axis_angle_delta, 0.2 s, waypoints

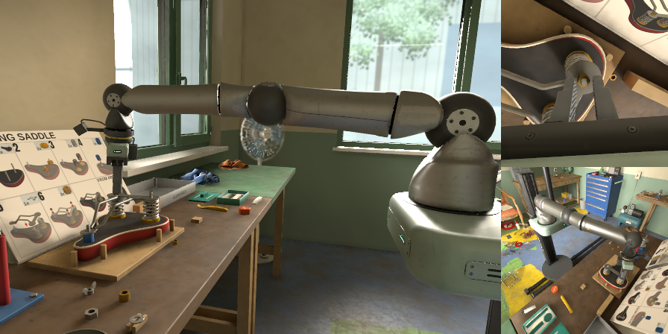R 804 -1 129, 12 -7 -99, 55 -83 13, 19. Base. Camera 270 707 313, 24 -96 -15, -97 -25 3

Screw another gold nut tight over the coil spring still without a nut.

position: 0.0 0.0 1.0
base: 0.0 0.0 0.0
